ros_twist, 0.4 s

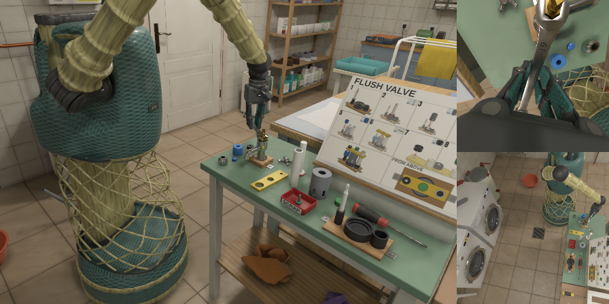R 554 149 121, 0 0 -100, -81 -59 1, 20. Camera 880 -894 587, -33 81 -48, 92 40 3

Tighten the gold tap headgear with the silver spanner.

twist: {linear: {x: 0.031, y: 0.021, z: 0.000}, angular: {x: 0.00, y: 0.00, z: -0.37}}
gripper: {position: 0.010}
